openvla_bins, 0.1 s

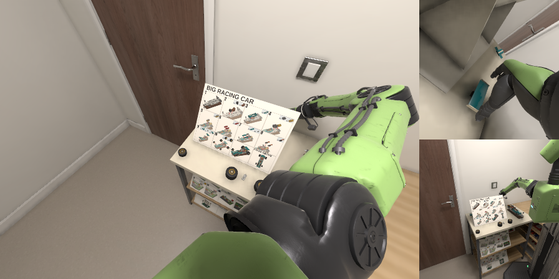R 362 -71 815, 11 41 91, -91 -32 26, 68, tips 15 -10 124, 15 103 125, 6 43 74, -10 40 66. Base. Head -38 52. Camera 669, 0 -62 -79

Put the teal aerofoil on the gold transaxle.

128 132 134 128 128 128 179 128 128 128 128 128 128 128 128 128 128 128 128 128 128 128 128 128
